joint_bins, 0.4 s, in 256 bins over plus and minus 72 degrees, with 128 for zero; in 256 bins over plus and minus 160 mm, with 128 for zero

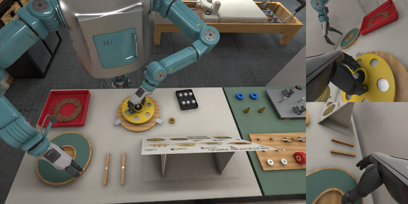R joints 70 61 -76 89 79 -51 -3, 536 -335 88, -9 -5 -99, 87 49 -10, 89, tips 15 -5 124, 21 99 126, 4 99 125. L joints 75 32 -97 114 55 -45 20, 377 3 58, 0 0 -100, -33 94 0, 46, tips 15 -14 125, 24 -74 125, 6 -75 125. Torso joints 347. Base. Camera 789 -115 736, -50 25 -83, 40 92 3

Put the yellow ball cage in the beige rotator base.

128 128 128 128 128 128 128 237 128 128 128 128 128 128 128 128 128 128 128 128 128 128 128 128 131 127 143 130 129 120 129 128 122 129 128 128 128 128
